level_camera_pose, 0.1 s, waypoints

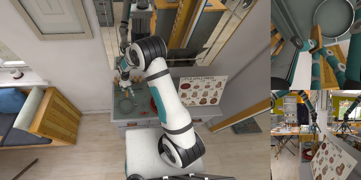R -77 816 553, -1 100 1, -92 0 -40, 5, tips 0 -12 145, 100 -33 140, 5 8 146, -6 8 146, -93 -31 143. Base. Camera 1017, 0 83 55, 100 0 0
R481704388499600501408500460005t500500500i500500500m500500500r500500500l500500500 B500500500

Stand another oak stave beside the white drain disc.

R497703379500600500407500537015t500526481i498501501m485479481r515479482l503502502
